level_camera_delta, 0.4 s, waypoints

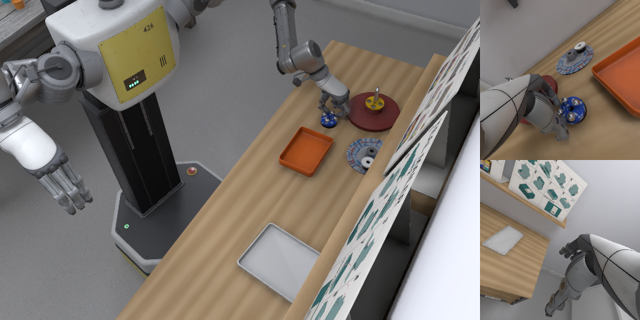R -379 691 512, 0 100 0, 73 0 -68, 104, tips 9 -10 133, 25 112 135, 7 113 135, -11 113 131. L 232 1167 1102, 1 100 -1, -87 1 49, 13, tips 16 -30 122, 18 -71 124, 7 -47 81, -11 -44 72. Base. Camera 1187, -6 78 62, 100 7 0

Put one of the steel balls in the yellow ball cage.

R500500500500500500500 L501501501500500500492t502492500i500501500m500500499r500500500 B500500500
